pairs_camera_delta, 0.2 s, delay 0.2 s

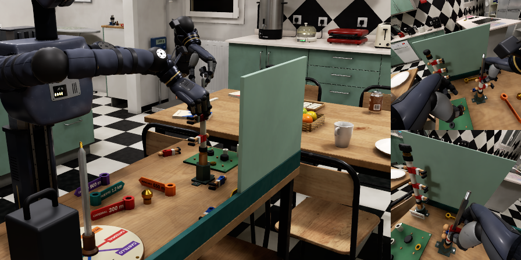R 23 -46 1403, 25 78 58, 79 18 -58, 4, tips 16 33 124, 16 58 125, 7 45 62, -10 43 56, -22 41 51. L 13 -158 1522, -17 98 -8, -90 -13 41, 15, tips 15 -26 124, 15 -68 125, 6 -43 74, -10 -40 66, -21 -39 60. Base. Camera 600, 0 -95 -30

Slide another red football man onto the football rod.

R: position x=+0 y=+0 z=+0 grip=+4 thumb thumb_x=+1 thumb_y=-3 thumb_z=+0 index index_x=+0 index_y=+3 index_z=+0 middle middle_x=+0 middle_y=+0 middle_z=+0 ring ring_x=+0 ring_y=+0 ring_z=+0 little little_x=+1 little_y=+0 little_z=+0 | L: position x=+37 y=+50 z=+35 rotation rx=+0.1 ry=-6.7 rz=-2.0 grip=+1 thumb thumb_x=+0 thumb_y=+0 thumb_z=+0 index index_x=+0 index_y=-1 index_z=+0 middle middle_x=+0 middle_y=+0 middle_z=+0 ring ring_x=+0 ring_y=+0 ring_z=+0 little little_x=+0 little_y=+0 little_z=+0 | base forward=+0 left=+0 turn_left=+0.0
